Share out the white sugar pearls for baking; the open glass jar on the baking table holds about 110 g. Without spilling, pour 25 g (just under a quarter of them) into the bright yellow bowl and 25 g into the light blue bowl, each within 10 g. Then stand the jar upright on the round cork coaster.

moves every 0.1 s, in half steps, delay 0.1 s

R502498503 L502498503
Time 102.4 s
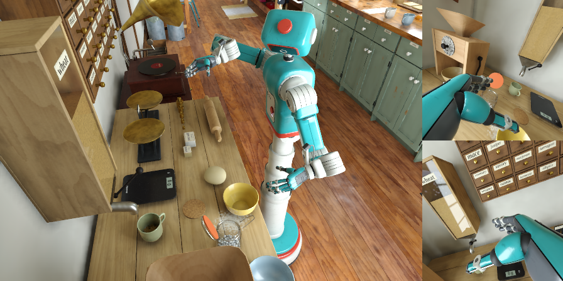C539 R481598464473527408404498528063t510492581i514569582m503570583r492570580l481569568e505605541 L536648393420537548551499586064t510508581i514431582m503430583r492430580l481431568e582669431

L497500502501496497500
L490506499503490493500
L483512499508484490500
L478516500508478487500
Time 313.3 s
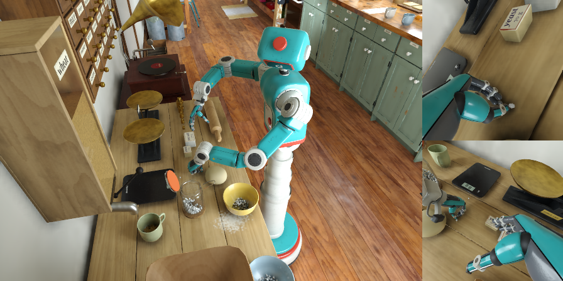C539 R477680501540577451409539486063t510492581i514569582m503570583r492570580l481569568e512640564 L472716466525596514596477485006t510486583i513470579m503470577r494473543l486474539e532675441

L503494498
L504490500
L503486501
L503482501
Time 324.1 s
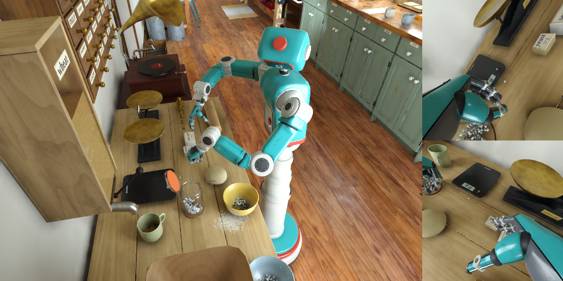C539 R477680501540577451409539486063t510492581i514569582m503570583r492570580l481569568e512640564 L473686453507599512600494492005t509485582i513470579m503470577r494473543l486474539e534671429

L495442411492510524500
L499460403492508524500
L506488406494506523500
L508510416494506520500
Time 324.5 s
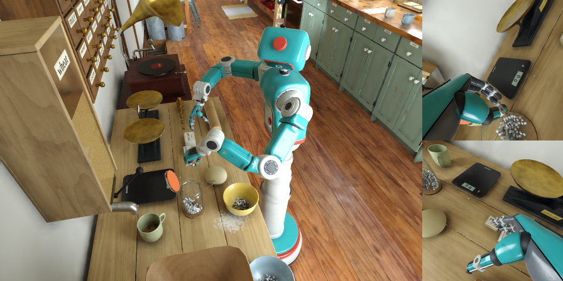C539 R477680501540577451409539486063t510492581i514569582m503570583r492570580l481569568e512640564 L471674435490599506598511485005t509485582i513470579m503470577r494473543l486474539e539665419

L508520435496504512500
L508518457497502507500
L506512480
L504504495
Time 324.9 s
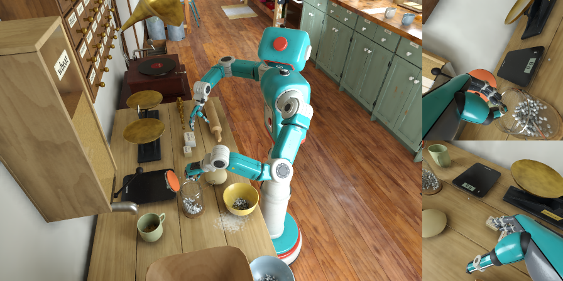C539 R477679501540578451409539486063t510492581i514569582m503570583r492570580l481569568e512640564 L471677420480598504596521482005t509485582i513470579m503470577r494473543l486474539e545665414

L503500501
hold
hold
hold
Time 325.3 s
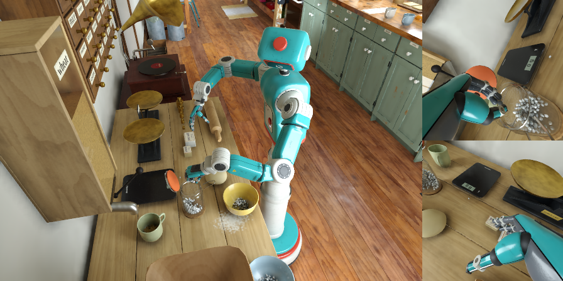C539 R477680501540578451409539486063t510492581i514569582m503570583r492570580l481569568e512640564 L471678419479598504596521482005t509485582i513470579m503470577r494473543l486474539e546665414

hold
L503498505
hold
hold
hold
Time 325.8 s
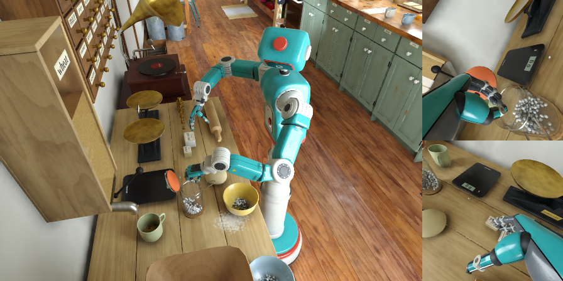C539 R477680501540578451409539486063t510492581i514569582m503570583r492570580l481569568e512640564 L471678420479598504596521482005t509485582i513470579m503470577r494473543l486474539e546665414

Lt500505500
Lt500506500
hold
hold
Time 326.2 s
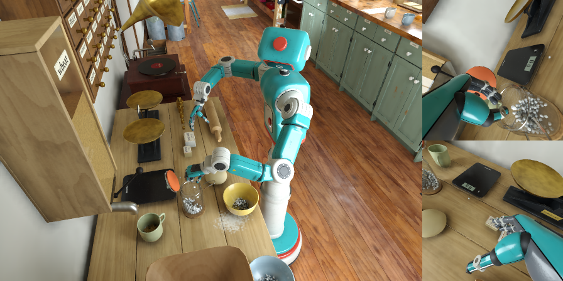C539 R477680501540578451409539486063t510492581i514569582m503570583r492570580l481569568e512640564 L471678420479598504596521482009t509489582i513470579m503470577r494473543l486474539e546665414

hold
hold
hold
hold
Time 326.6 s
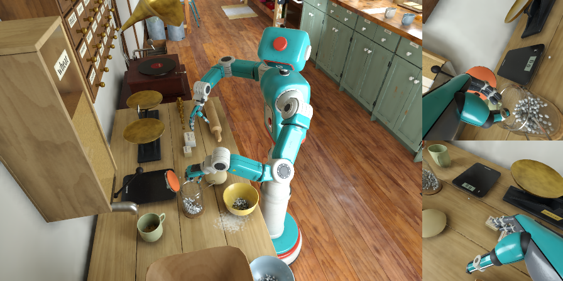C539 R477680501540578451409539486063t510492581i514569582m503570583r492570580l481569568e512640564 L471678420479598504596521482011t509491582i513470579m503470577r494473543l486474539e546665414

hold
L520478513500498504500t501503500i502478504m501478505
L539456527500494512500t501514500i502466504m501466506e530496483
L557452544501490521500t501517499i502467502m501464503e548504483
L567458556504488524500t501513499m500478500e555516493
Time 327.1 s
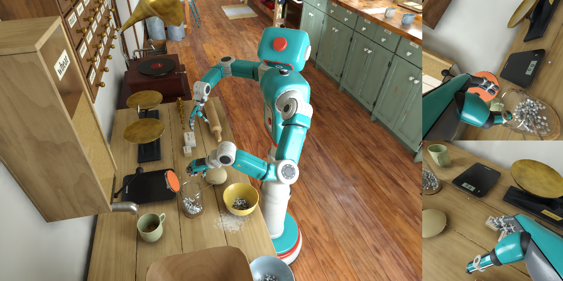C539 R477680501540578451409539486063t510492581i514569582m503570583r492570580l481569568e512640564 L476672423474596503595526485044t509498582i515445584m504445583r494473543l486474539e549665412

L570468560505488526500i500491498
L564474559502488525500t500502500i500496499
L553480549501490521500
L541484538501494513500
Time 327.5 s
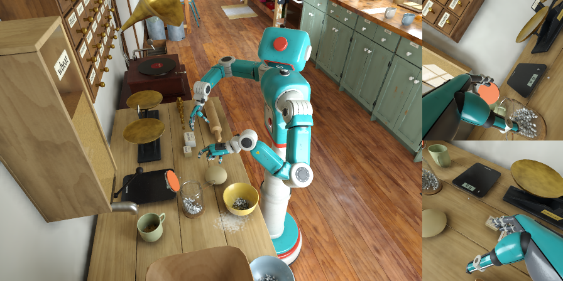C539 R477679501540578451409539486063t510492581i514569582m503570583r492570580l481569568e512640564 L489666435457590502590543494064t510508581i516431582m504430583r494473543l486474539e561669412

L523492521502498506500
L510496508
hold
hold
hold
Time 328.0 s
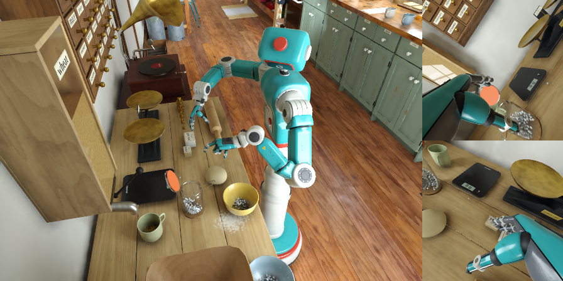C539 R477680501540578451409539486063t510492581i514569582m503570583r492570580l481569568e512640564 L493664438453588502588547496064t510508581i516430582m504430583r494473543l486474539e564672414

hold
hold
hold
hold
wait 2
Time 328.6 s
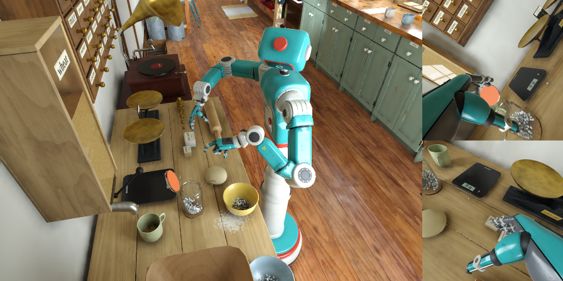C539 R477680501540578451409539486063t510492581i514569582m503570583r492570580l481569568e512640564 L493664438453588502588547496064t510508581i516430582m504430583r494473543l486474539e564672414

hold
hold
hold
hold
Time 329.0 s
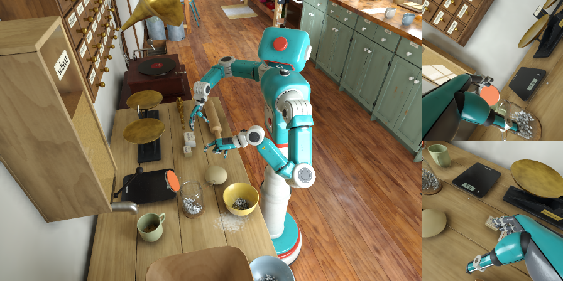C539 R477680501540578451409539486063t510492581i514569582m503570583r492570580l481569568e512640564 L493664438453588502588547496064t510508581i516430582m504430583r494473543l486474539e564672414

hold
hold
hold
hold
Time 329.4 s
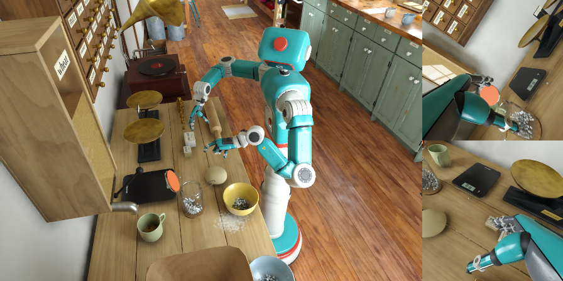C539 R477679501540578451409539486063t510492581i514569582m503570583r492570580l481569568e512640564 L493664438453588502588547496064t510508581i516430582m504430583r494473543l486474539e564672414

done
